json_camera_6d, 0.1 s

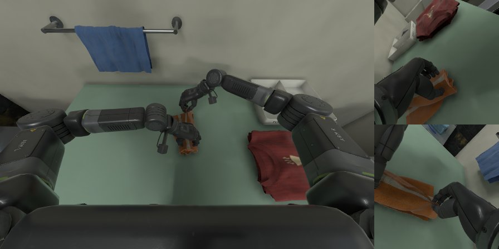R 3 -77 658, -7 54 84, -100 -7 -4, 0, tips 18 44 122, 21 60 126, 4 57 125, -13 51 122, -28 53 109. L 4 88 565, 0 55 84, -100 8 -5, 39, tips 15 -20 125, 21 -74 125, 4 -74 125, -13 -75 122, -28 -77 110. Base. Head 0 54. Camera 575, 0 -55 -84
{"right": {"position": [0.003, -0.077, 0.658], "rotation": [-0.041, 0.835, -0.548, -0.997, -0.073, -0.036], "gripper": 0.000, "thumb": [0.018, 0.044, 0.122], "index": [0.021, 0.060, 0.126], "middle": [0.004, 0.057, 0.125], "ring": [-0.013, 0.051, 0.122], "little": [-0.028, 0.053, 0.109]}, "left": {"position": [0.004, 0.088, 0.565], "rotation": [0.094, 0.832, -0.547, -0.996, 0.076, -0.055], "gripper": 0.039, "thumb": [0.015, -0.020, 0.125], "index": [0.021, -0.074, 0.125], "middle": [0.004, -0.074, 0.125], "ring": [-0.013, -0.075, 0.122], "little": [-0.028, -0.077, 0.110]}, "base": [0.000, 0.000, 0.000], "head": [0.000, 0.951]}

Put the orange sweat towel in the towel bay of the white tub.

{"right": {"position": [0.003, -0.077, 0.658], "rotation": [-0.041, 0.835, -0.548, -0.997, -0.073, -0.036], "gripper": 0.000, "thumb": [0.019, 0.065, 0.111], "index": [0.020, 0.042, 0.119], "middle": [0.005, 0.049, 0.121], "ring": [-0.013, 0.051, 0.122], "little": [-0.028, 0.053, 0.109]}, "left": {"position": [0.003, 0.089, 0.564], "rotation": [0.094, 0.830, -0.549, -0.996, 0.086, -0.040], "gripper": 0.039, "thumb": [0.015, -0.020, 0.125], "index": [0.021, -0.074, 0.125], "middle": [0.004, -0.074, 0.125], "ring": [-0.012, -0.074, 0.122], "little": [-0.028, -0.076, 0.110]}, "base": [0.000, 0.000, 0.000], "head": [-0.001, 0.950]}
